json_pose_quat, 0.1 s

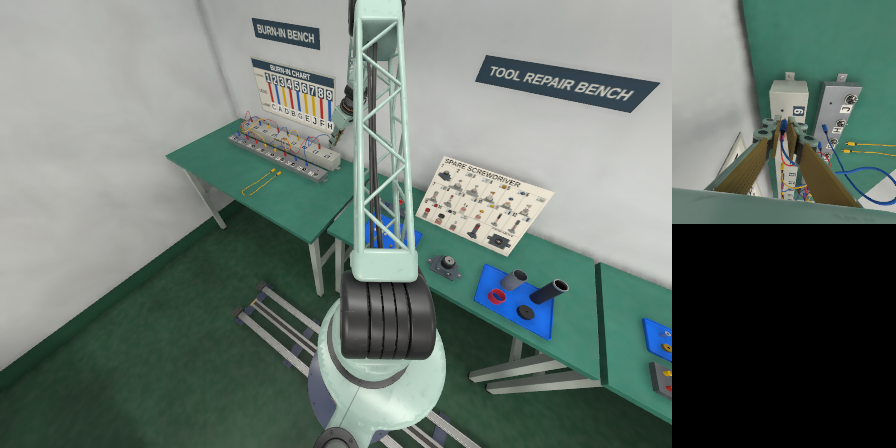R 685 -792 959, 43 -6 -90, 12 99 -1, 12. Base. Camera 23 147 1648, 36 -52 -78, -82 -57 0
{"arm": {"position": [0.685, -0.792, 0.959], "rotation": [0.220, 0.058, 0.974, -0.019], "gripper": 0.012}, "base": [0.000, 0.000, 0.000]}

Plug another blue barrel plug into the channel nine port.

{"arm": {"position": [0.689, -0.798, 0.939], "rotation": [0.236, 0.062, 0.970, -0.023], "gripper": 0.000}}
